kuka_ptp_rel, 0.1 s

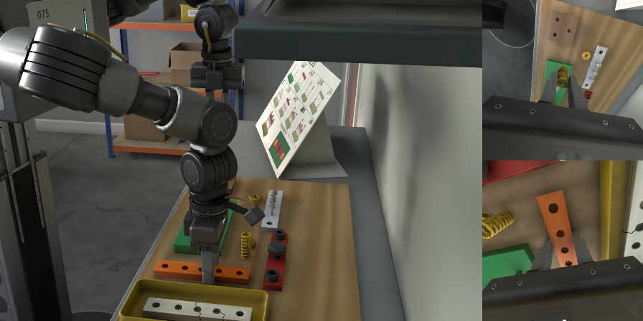R joints 93 23 -121 85 -61 6 -39, 567 -231 27, 0 0 -100, 18 -98 0, 34. L joints 115 7 -109 106 -68 19 109, 471 53 218, 0 0 -100, 98 18 0, 19. Torso joints 795. Base. Camera 873 -951 588, -30 87 -40, 94 33 1

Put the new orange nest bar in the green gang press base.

R: PTP_REL {A1 0.45, A2 0.15, A3 0.17, A4 0.39, A5 -0.35, A6 0.19, A7 0.16}
R: GRIP(25.7)
L: GRIP(15.3)
